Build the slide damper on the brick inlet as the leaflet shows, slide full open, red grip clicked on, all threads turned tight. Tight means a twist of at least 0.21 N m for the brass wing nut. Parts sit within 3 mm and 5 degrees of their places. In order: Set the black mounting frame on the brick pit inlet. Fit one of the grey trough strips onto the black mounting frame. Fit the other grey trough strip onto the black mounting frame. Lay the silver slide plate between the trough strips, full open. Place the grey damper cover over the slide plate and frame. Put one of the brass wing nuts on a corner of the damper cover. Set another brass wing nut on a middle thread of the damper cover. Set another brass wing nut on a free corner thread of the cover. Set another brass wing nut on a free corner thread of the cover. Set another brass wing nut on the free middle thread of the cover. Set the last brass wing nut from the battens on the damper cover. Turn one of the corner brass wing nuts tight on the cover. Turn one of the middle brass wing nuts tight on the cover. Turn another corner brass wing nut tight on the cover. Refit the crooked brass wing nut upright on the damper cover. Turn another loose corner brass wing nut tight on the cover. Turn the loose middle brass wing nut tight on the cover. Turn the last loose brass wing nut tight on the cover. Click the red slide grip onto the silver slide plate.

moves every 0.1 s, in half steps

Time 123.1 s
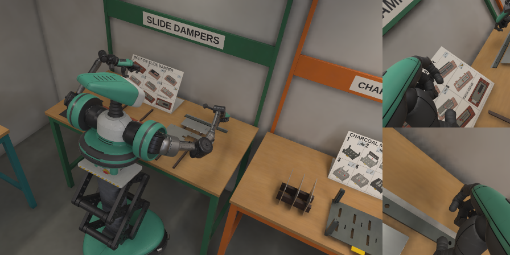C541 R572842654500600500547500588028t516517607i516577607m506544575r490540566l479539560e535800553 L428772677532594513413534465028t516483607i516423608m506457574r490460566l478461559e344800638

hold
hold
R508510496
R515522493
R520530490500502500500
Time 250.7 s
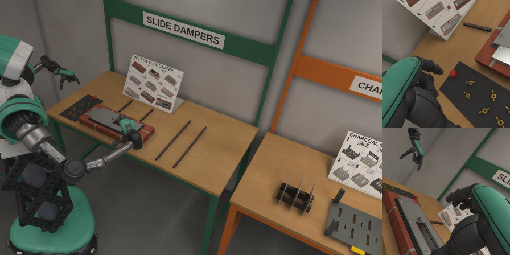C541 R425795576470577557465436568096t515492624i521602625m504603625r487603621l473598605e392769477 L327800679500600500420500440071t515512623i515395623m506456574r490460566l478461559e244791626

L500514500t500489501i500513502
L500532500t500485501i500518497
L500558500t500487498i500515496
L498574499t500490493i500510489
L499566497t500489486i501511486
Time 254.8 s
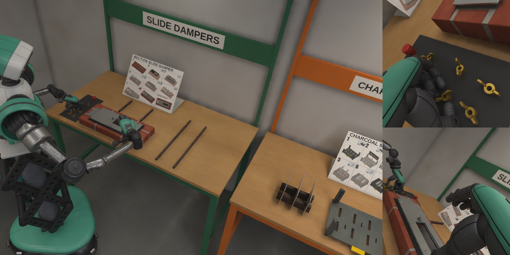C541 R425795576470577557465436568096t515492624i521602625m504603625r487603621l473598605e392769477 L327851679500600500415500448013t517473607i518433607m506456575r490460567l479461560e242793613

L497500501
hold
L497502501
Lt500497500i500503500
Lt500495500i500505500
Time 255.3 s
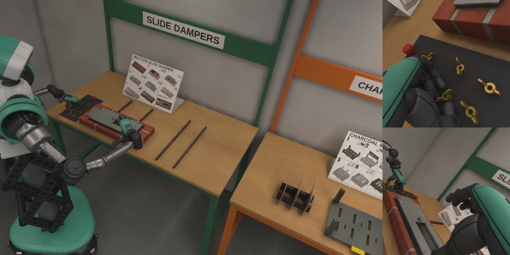C541 R425795576470577557465436568096t515492624i521602625m504603625r487603621l473598605e392769477 L326851679500600500415500448011t517472607i517435608m506456575r490460567l479461560e242793613

hold
L498502499i500505500
Lt500498500i500505500
hold
Lt500498500i500505501
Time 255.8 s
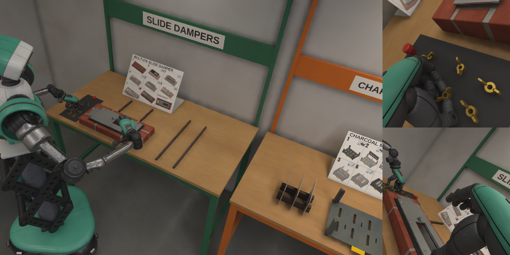C541 R425795576470577557465436568096t515492624i521602625m504603625r487603621l473598605e392769477 L326851679500600500415500448004t517467607i518441608m506456575r490460567l479461560e242793613

Lt500497500
Lt500500499i500501499m500500499r500500499l500500499
Lt501498497i501503497m500500497r500500497l501500497
Lt501497497
Lt501495498i501504499m500500497r500500497l501499497
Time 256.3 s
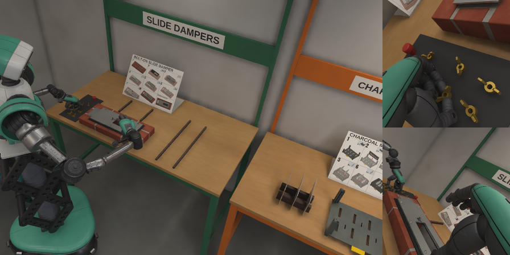C541 R425795576470577557465436568096t515492624i521602625m504603625r487603621l473598605e392769477 L326851679500600500415500448002t518466605i519442607m506456572r490460564l479461557e242793613

Lt500497499m500500497r500500497l501500497
Lm500500497r500500497l501500498
Lt500496499i501505498m500500497r500500497l500500498
L500498500m500500497r500500497l500500498
L500494500
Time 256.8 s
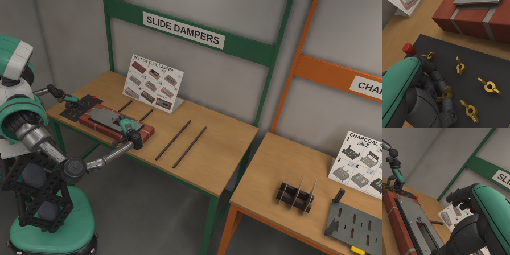C541 R425795576470577557465436568096t515492624i521602625m504603625r487603621l473598605e392769477 L326851679500600500415500448002t518466606i519443608m506456567r490460559l479461554e242793613

L500488500i500505498m500500497r500499497l500499498
L500482500
L500476500m500500497
L500460500
L504440499m500499498r500499499l500499499
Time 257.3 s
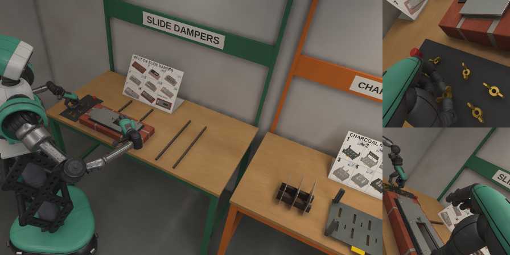C541 R425795576470577557465436568096t515492624i521602625m504603625r487603621l473598605e392769477 L326844679500600500415500448002t518466606i518443608m506456563r490459557l479460552e241792613

L519422494
L539418486
L567442477500502500500r499498499
L590474467
L601492465
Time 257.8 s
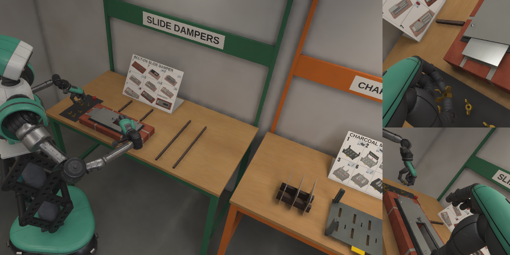C541 R425795576470577557465436568096t515492624i521602625m504603625r487603621l473598605e392769477 L342830673500600500414500449002t518466606i518443608m506455563r490457556l478459551e247795620

L602496463500502500500
L602496463
L602496463500502500500
L602496461500502500500
L602496461
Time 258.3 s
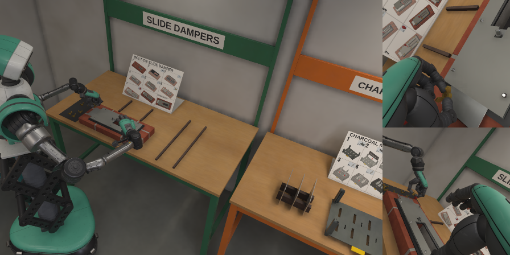C541 R425795576470577557465436568096t515492624i521602625m504603625r487603621l473598605e392769477 L369829664499600500413500450002t518466606i518443608m506455563r490457556l478459551e268803626

L602498463501502498500
L602498463501504498500
L600498463
L600498461e587496505
L602500461500502500500e583486518
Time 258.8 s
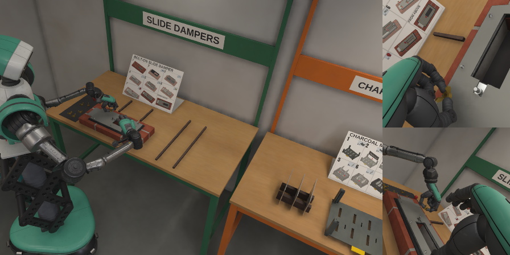C541 R425795576470577557465436568096t515492624i521602625m504603625r487603621l473598605e392769477 L396829654500600500412500452002t518466606i518443608m506455563r490457556l478459551e292804627

L602500463e581476530
L599500464499502497500e580470532
L599502464499502497500e580462532
L600502463e584452531
L600502463501502498500e588444526
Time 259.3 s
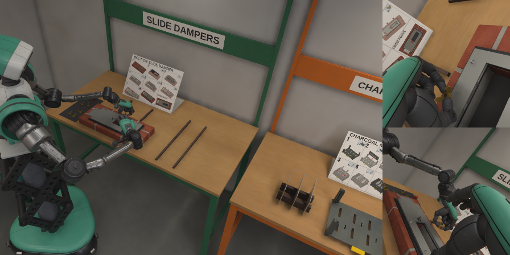C541 R425795576470577557465436568096t515492624i521602625m504603625r487603621l473598605e392769477 L423829644499600500412500453002t518466606i518443608m506455563r490457556l478459551e315795635

L597506466e587444505
L589510469e581452479
L560520479
L527528488
L506522496
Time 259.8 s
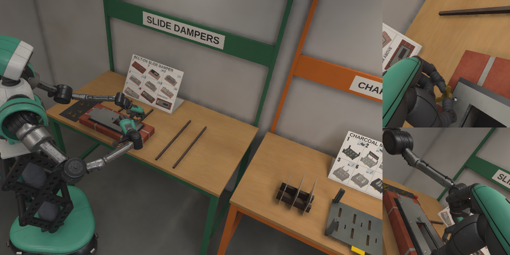C541 R426795576470577557465436568096t515492624i521602625m504603625r487603621l473598605e392769477 L440833638500600501411500454002t518466606i518443608m506455563r490457556l478459551e332785632

Lt499497499i501505497
L497502501498502499500
hold
hold
L499500497501500496500
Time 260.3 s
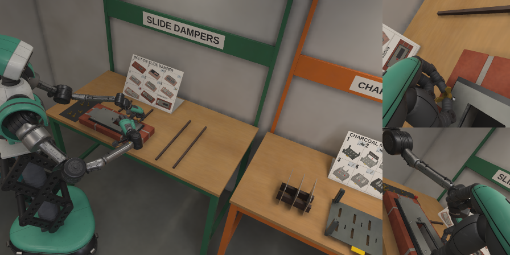C541 R425795576470577557465436568096t515492624i521602625m504603625r487603621l473598605e392769477 L440834638500600500411500455002t517466606i518443608m506455563r490457556l478459551e332785632

L499500497505500493500
L497504497507498486500
L497504497508500482500
L495504496508500484500
L497500497506500489500
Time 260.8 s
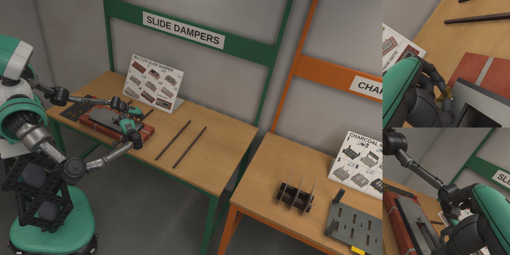C541 R425795576470577557465436568096t515492624i521602625m504603625r487603621l473598605e392769477 L439835638513599506412514455002t517466606i518443608m506455563r490457556l478459551e327789633

hold
hold
hold
L500500500
L500502500
hold
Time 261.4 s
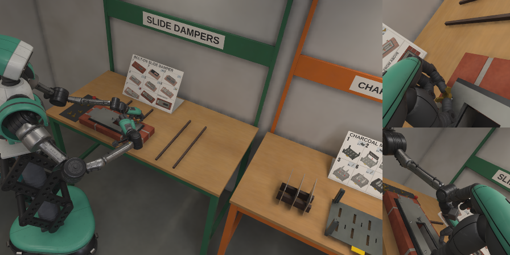C541 R425795576470577557465436568096t515492624i521602625m504603625r487603621l473598605e392769477 L439835638514599507412515455002t517466606i518443608m506455563r490457556l478459551e326790632

L500502500
L500502500
L500502500
hold
hold
Lt501497499
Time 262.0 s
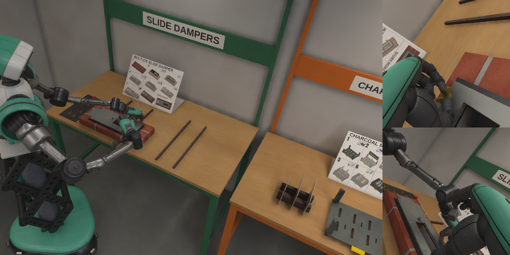C541 R425795576470577557465436568096t515492624i521602625m504603625r487603621l473598605e392769477 L439836638514599507412515455002t517466606i518443608m506455563r490457556l478459551e326790632

hold
hold
L498502499
L498504499
L498504499
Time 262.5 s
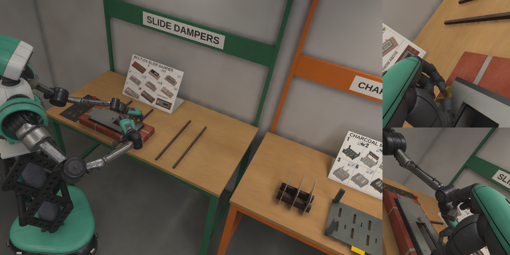C541 R425795576470577557465436568096t515492624i521602625m504603625r487603621l473598605e392769477 L439836638514599507412515455002t518466606i518443607m506455563r490457556l478459551e326790632

hold
L500504500
hold
hold
hold
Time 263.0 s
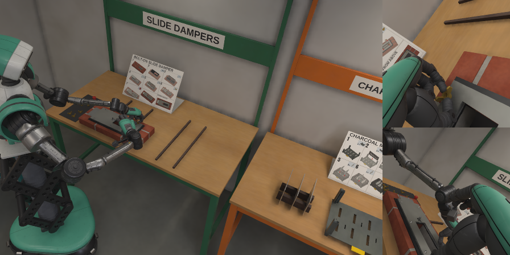C541 R425795576470577557465436568096t515492624i521602625m504603625r487603621l473598605e392769477 L439836638514599507412515455002t518466606i519443607m506455563r490457556l478459551e326790632

hold
hold
L499502502500508500500
L499502502500524500500
L499502502500536500500
L499502502500540500500
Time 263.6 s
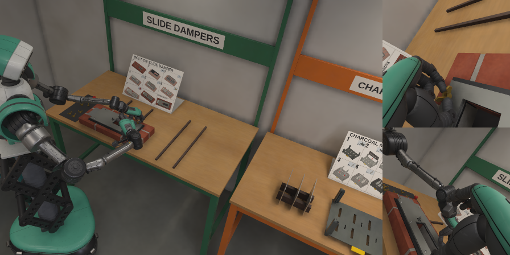C541 R425795576470577557465436568096t515492624i521602625m504603625r487603621l473598605e392769477 L439836637515599505405515472002t518466606i519443607m506455563r490457556l478459551e325789635

L499502502500540500500
L499502502498540499500
L501502503498540499500
L501502503500540500500
L501500503500540500500
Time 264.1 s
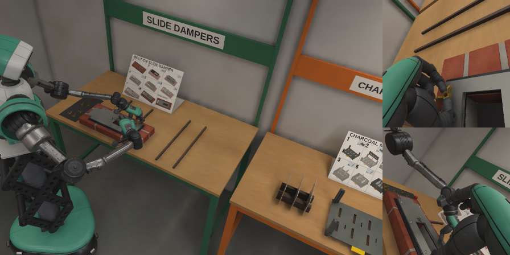C541 R425795576470577557465436568096t515492624i521602625m504603625r487603621l473598605e392769477 L440836637515599499401515508002t518466606i519443607m506455563r490457556l478459551e324785643

L499500502500542500500
L499502502498532499500
L501502503498516499500
hold
hold
